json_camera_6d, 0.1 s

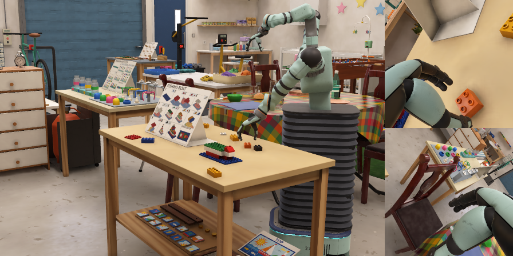R 387 -489 2905, 0 98 21, -80 -13 58, 81, tips 13 -10 103, 18 89 104, 3 90 105. L 267 49 2234, 0 98 21, 100 0 1, 55, tips 13 -6 104, 18 -73 105, 3 -73 105. Base. Camera 563, 0 -98 -21
{"right": {"position": [0.387, -0.489, 2.905], "rotation": [-0.594, 0.169, -0.787, -0.805, -0.126, 0.580], "gripper": 0.081, "thumb": [0.013, -0.010, 0.103], "index": [0.018, 0.089, 0.104], "middle": [0.003, 0.090, 0.105]}, "left": {"position": [0.267, 0.049, 2.234], "rotation": [-0.015, -0.207, 0.978, 1.000, -0.004, 0.015], "gripper": 0.055, "thumb": [0.013, -0.006, 0.104], "index": [0.018, -0.073, 0.105], "middle": [0.003, -0.073, 0.105]}, "base": [0.000, 0.000, 0.000]}

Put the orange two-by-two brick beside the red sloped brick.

{"right": {"position": [0.387, -0.490, 2.905], "rotation": [-0.594, 0.169, -0.787, -0.805, -0.126, 0.580], "gripper": 0.081, "thumb": [0.013, -0.010, 0.103], "index": [0.018, 0.089, 0.104], "middle": [0.003, 0.090, 0.105]}, "left": {"position": [0.267, 0.054, 2.237], "rotation": [-0.028, -0.208, 0.978, 1.000, 0.001, 0.029], "gripper": 0.045, "thumb": [0.013, -0.012, 0.104], "index": [0.018, -0.068, 0.105], "middle": [0.003, -0.068, 0.105]}, "base": [0.000, 0.000, 0.000]}
